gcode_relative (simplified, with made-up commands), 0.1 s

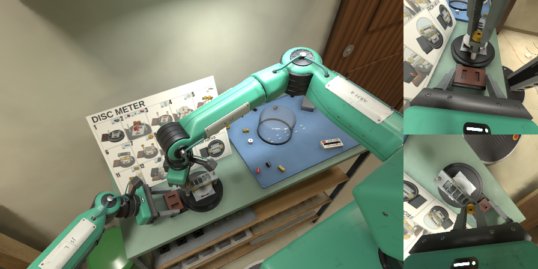R 475 152 102, 0 0 -100, -78 63 0, 20. L 480 210 28, -7 -82 -57, -100 9 0, 72. Base. Camera 109 242 763, 59 -26 -76, -48 -87 -7

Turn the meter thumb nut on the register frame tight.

T1 G91 G1 X0.0 Y0.0 Z0.0 A-0.1 B0.0 C-11.2 S0.3
T2 G91 G1 X0.0 Y0.0 Z0.0 A0.0 B0.0 C0.0 S61.7
